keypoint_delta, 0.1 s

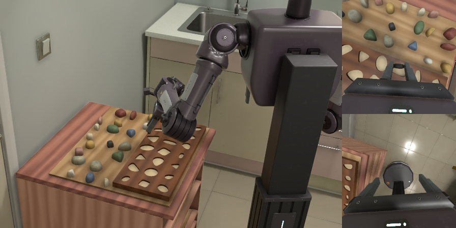R 428 932 1731, 0 100 0, 100 0 10, 110. L -32 1024 1628, -43 90 3, 6 0 100, 30. Base. Camera 1915, 3 51 86, 100 -5 0

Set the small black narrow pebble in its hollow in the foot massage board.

R500500500 L543501462502499502498499512 B500500500
